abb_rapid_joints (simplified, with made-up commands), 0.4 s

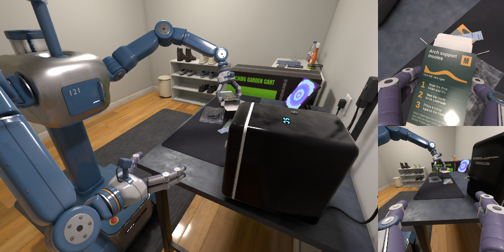R joints 117 15 74 71 -87 -49, 615 -105 127, 1 99 -15, 100 -1 1, 126, tips 0 -75 145, 12 74 146, -12 74 146. L joints 140 46 67 -12 -51 14, 627 519 107, 38 -21 -90, -68 -72 -12, 84, tips 0 58 145, 12 -41 147, -12 -44 147. Torso joints 548. Camera 873 -387 464, -42 75 -50, 87 48 -1
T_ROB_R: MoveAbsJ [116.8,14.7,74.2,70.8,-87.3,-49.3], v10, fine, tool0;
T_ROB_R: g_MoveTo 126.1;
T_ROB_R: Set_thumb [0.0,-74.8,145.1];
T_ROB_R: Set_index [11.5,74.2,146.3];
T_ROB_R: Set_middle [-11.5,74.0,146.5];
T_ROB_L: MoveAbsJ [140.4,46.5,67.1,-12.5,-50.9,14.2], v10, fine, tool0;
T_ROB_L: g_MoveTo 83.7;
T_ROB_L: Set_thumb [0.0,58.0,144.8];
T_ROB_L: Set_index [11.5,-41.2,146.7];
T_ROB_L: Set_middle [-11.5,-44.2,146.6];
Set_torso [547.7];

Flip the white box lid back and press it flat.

T_ROB_R: MoveAbsJ [116.8,14.7,74.2,70.8,-87.3,-49.4], v10, fine, tool0;
T_ROB_R: Set_thumb [0.0,-75.7,145.2];
T_ROB_R: Set_index [11.5,74.5,146.3];
T_ROB_R: Set_middle [-11.5,73.6,146.5];
T_ROB_L: MoveAbsJ [119.7,44.3,43.4,5.2,-57.8,2.8], v300, fine, tool0;
T_ROB_L: g_MoveTo 69.2;
T_ROB_L: Set_thumb [0.0,42.5,145.5];
T_ROB_L: Set_index [11.5,-29.9,144.9];
T_ROB_L: Set_middle [-11.5,-32.2,145.8];
